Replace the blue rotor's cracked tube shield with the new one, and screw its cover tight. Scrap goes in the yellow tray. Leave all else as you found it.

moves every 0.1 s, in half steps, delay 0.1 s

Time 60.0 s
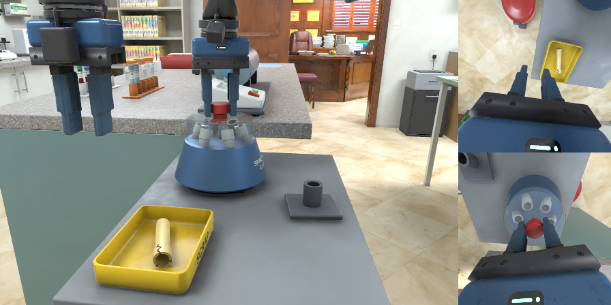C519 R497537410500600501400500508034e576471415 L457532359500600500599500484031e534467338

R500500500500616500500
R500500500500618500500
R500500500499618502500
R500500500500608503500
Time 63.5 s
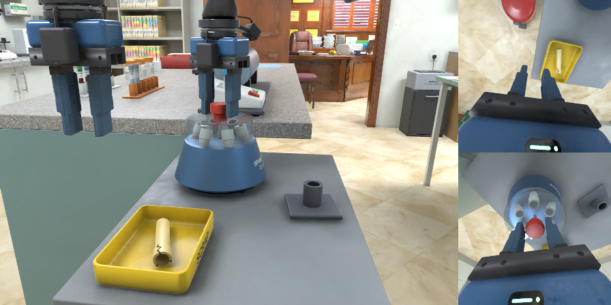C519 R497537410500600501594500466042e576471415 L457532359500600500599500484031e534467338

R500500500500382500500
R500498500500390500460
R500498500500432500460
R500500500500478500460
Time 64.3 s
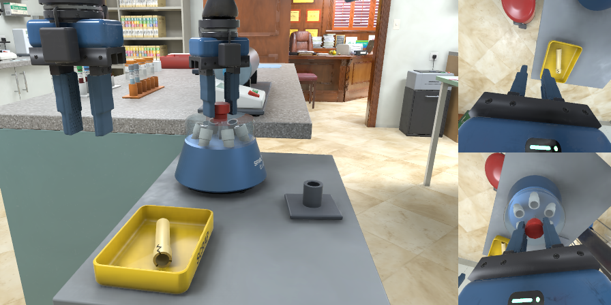C519 R497537410500600500587500550034e576471415 L457532359500600500599500484031e534467338

R500500500500550500500
R500500500500594500500
R500500500500614500500
R500500500502616501500
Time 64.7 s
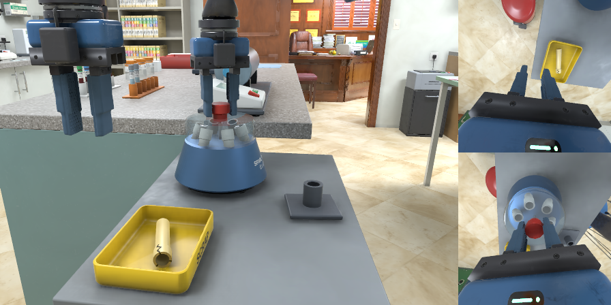C519 R497537410500600500600500503034e576470415 L457532359500600500599500484031e534467338

R500500500502616501500
R498500499500618503500
R498500499500618503500
R498500499500616503500
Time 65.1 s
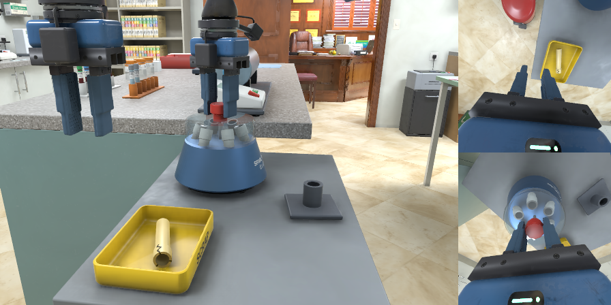C519 R497537410501600500565500424034e576470415 L457532359500600500599500484031e534467338

R500500500500616503500
R500500500502618501500
R500500500502618501500
R500500500502616501500
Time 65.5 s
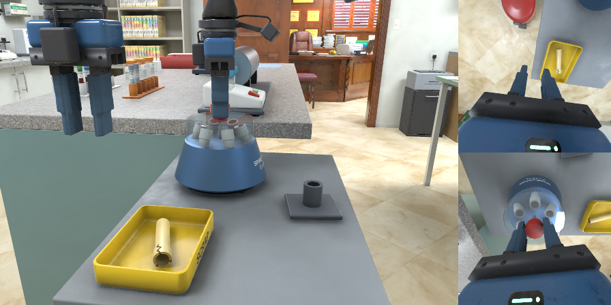C519 R497537410500600500481500402034e576471415 L457532359500600500599500484031e534467338

R500500500502616501500
R500500500500618500500
R500500500500618500500
R500500500500618500500
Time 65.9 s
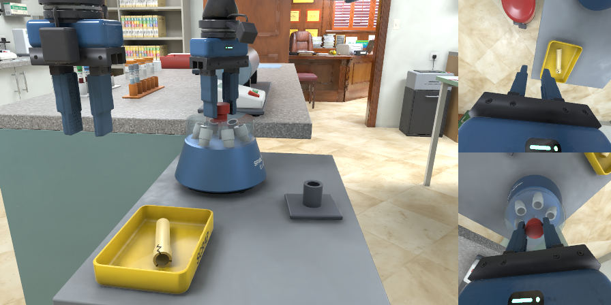C519 R497537410500600500411500454034e576471415 L457532359500600500599500484031e534467338

R500500500500616500500
R500500500500616500500
R500500500500618500500
R500500500502618501500
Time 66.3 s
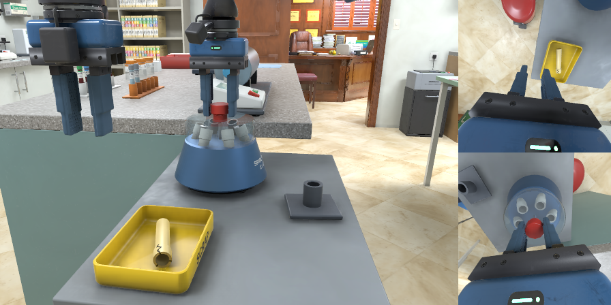C519 R497537410500600500409500540034e576470415 L457532359500600500599500484031e534467338

R500500500502616501500
R500500500502608501500
R500500500502568501500
hold
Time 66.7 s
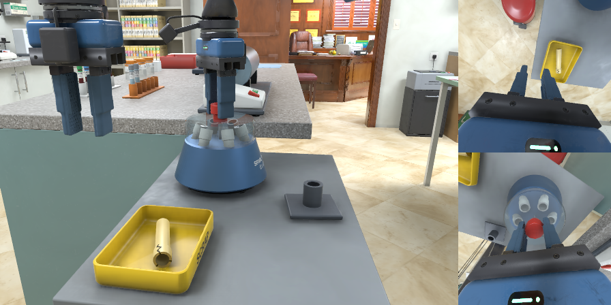C519 R497537410501600500467500594034e576470415 L457532359500600500599500484031e534467338

R500500500502504501500
hold
hold
R500500500502500501510
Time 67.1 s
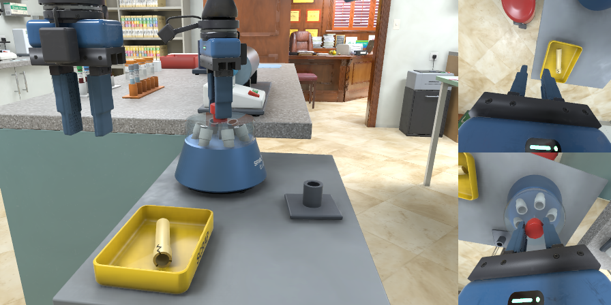C519 R497537410500600500472500596034e576470415 L457532359500600500599500484031e534467338

R500500500502500501508
hold
hold
hold
hold
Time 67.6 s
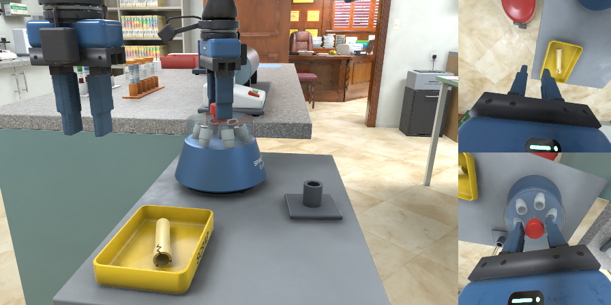C519 R497538410500600501472499596042e576471415 L457532359500600500599500484031e534467338

R500500500500490500500
R500500500500450500500
R500498500500406500500
R500498500500386500500
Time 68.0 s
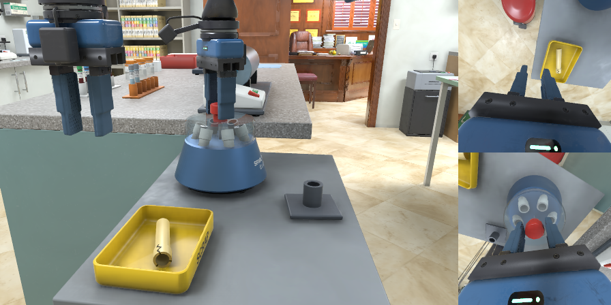C519 R497538410500600501438499579042e576471415 L457532359500600500599500484031e534467338

R500500500500382500500
R500500500500382500500
R503498500501384498500
R502498501501384498500
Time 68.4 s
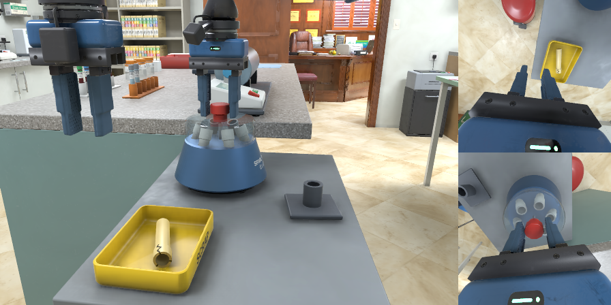C519 R497537410500600501400500501042e576471415 L457532359500600500599500484031e534467338

R500500500500382500500
R500500500500382500500
R500500500501382498500
R501498498501382498500
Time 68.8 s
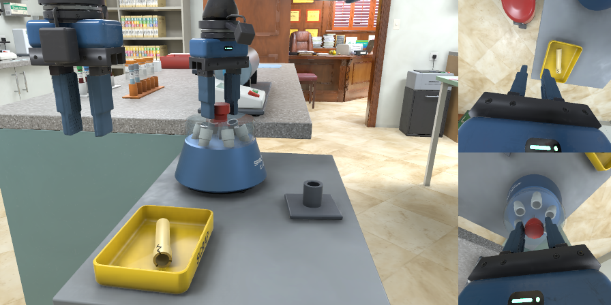C519 R497538410500600501437500422042e576471415 L457532359500600500599500484031e534467338

R501498498500384500500
R500500500498384499500
R502500501501382498500
R500498500501382498500
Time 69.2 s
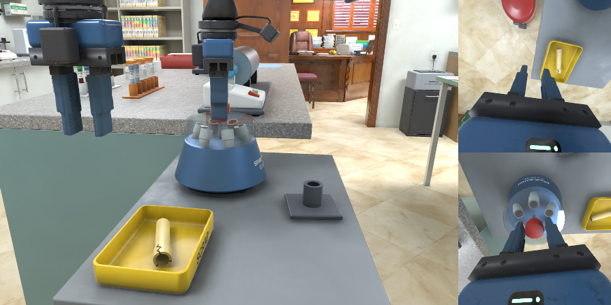C519 R497538410500600500521501402042e576471415 L457532359500600500599500484031e534467338

R500498500500382500500
R500498500500384500500
R503500500501384498500
R500498500500382500500
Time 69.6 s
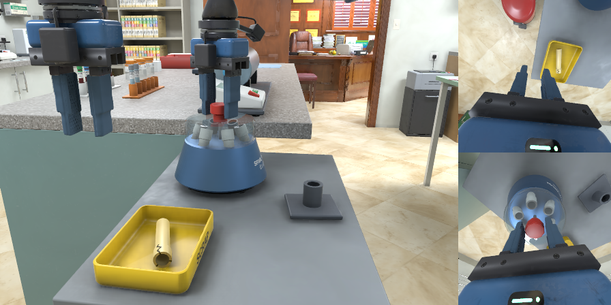C519 R497537410500600501590500455042e576470415 L457532359500600500599500484031e534467338

R500498500500382500500
R500500500500382500500
R501500498500390500460
R500500500500432500460
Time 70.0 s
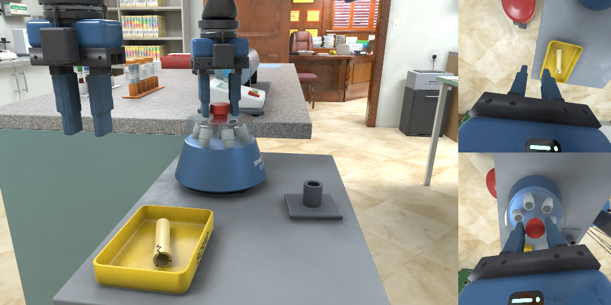C519 R497537410500600500591500540042e576471415 L457532359500600500599500484031e534467338

R502500501500476500460
R500498500500498500463
R500498500502510501500
R500498500502550501500
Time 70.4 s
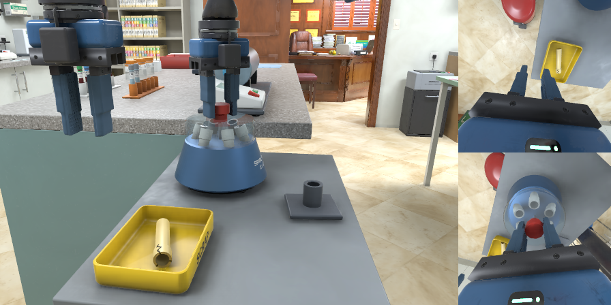C519 R497538410500600501588500547034e576471415 L457532359500600500599500484031e534467338

R500498500499594502500
R500498500499614502500
R500498500499616502500
R500498500500618503500
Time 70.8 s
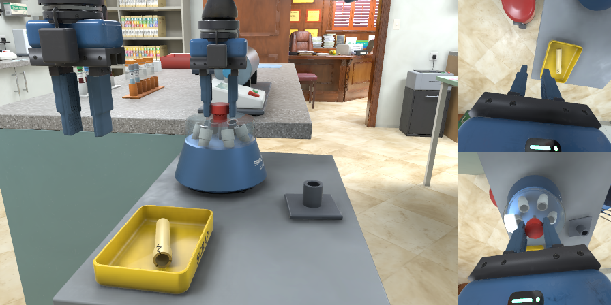C519 R497538410501600500596500470034e576470415 L457532359500600500599500484031e534467338

R500498500500618503500
R500498500500616503500
R500498500502616501500
R500498500502618501500
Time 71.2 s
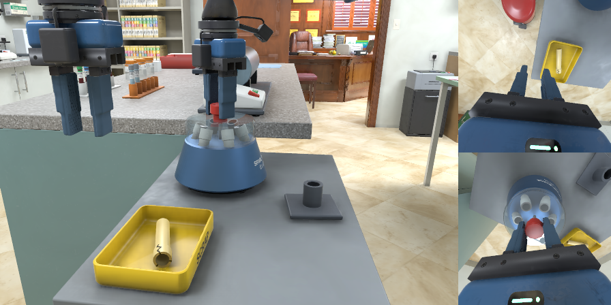C519 R497538410501600500536500407034e576470415 L457532359500600500599500484031e534467338

R500500500502618501500
R500500500502616501500
R500500500502616501500
R500500500502618501500
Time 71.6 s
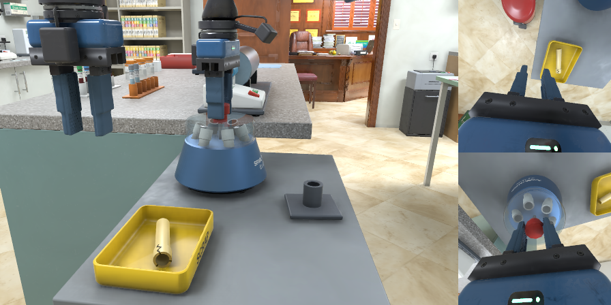C519 R497538410500600500450500414034e576470415 L457532359500600500599500484031e534467338

R500500500502618501500
R500500500500616500500
R500500500500616500500
R500500500500618500500
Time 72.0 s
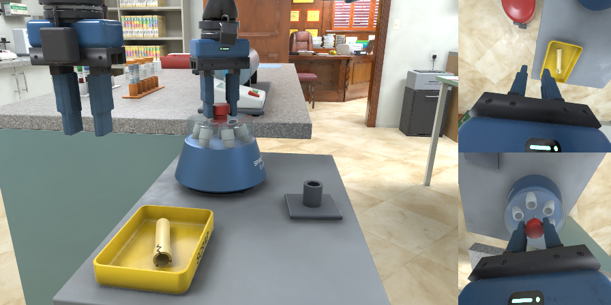C519 R497538410500600500401500485034e576471415 L457532359500600500599500484031e534467338

R498500499500618500500
R498500499500616500500
R498500499500616500500
R498500499499618502500
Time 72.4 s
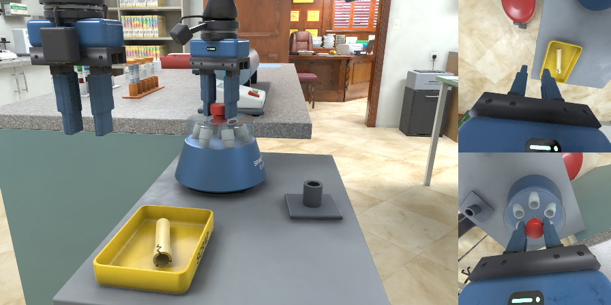C519 R497538410500600500427500568034e576470415 L457532359500600500599500484031e534467338

R498500499500610503500
R498500499502566501500
R498500499502522501500
hold
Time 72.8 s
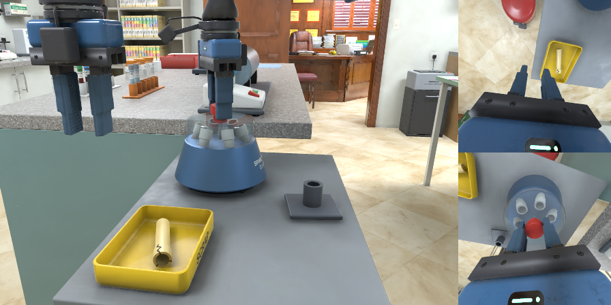C519 R497538410500600500471500596034e576470415 L457532359500600500599500484031e534467338

hold
R498500499502500501510
R498500499502500501508
hold
R500500500
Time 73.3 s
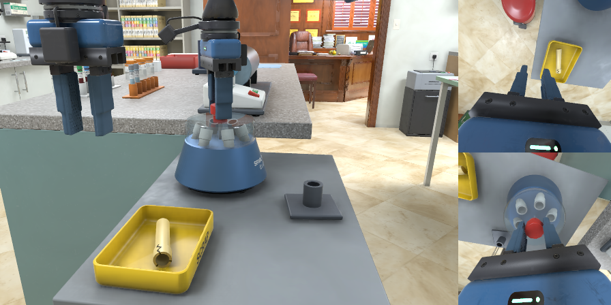C519 R497538410500600500472500596045e576470415 L457532359500600500599500484031e534467338

R502500501500490500500
R502498501500450500500
R502498501500406500500
R500500500500386500500
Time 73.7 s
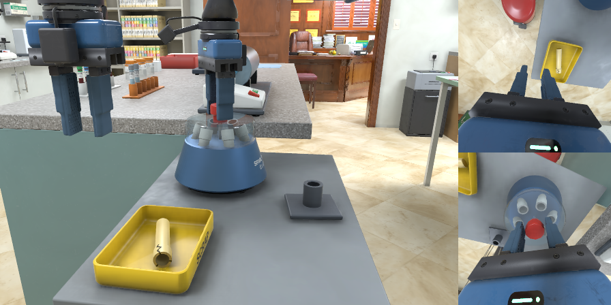C519 R497538410500600501448499585042e576471415 L457532359500600500599500484031e534467338

R500500500501382498500
R500498500501382498500
R501498498500382500500
R501500498500382500500
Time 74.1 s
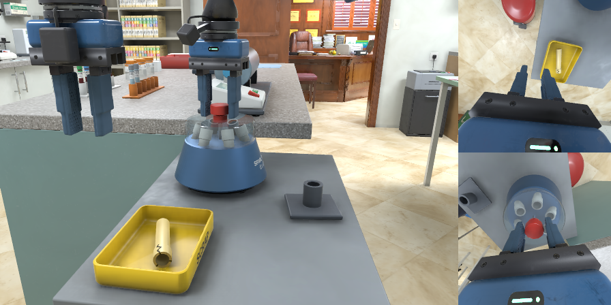C519 R497538410500600501401500512042e577471415 L457532359500600500599500484031e534467338

R502500501501384498500
R500498500501384498500
R500498500498382499500
R500500500498382499500
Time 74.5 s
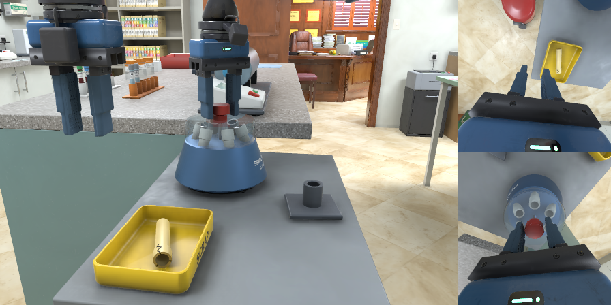C519 R497538410500600501429500430042e576470415 L457532359500600500599500484031e534467338

R500500500500384500500
R500498500500382500500
R503498500501382498500
R502500501501382498500
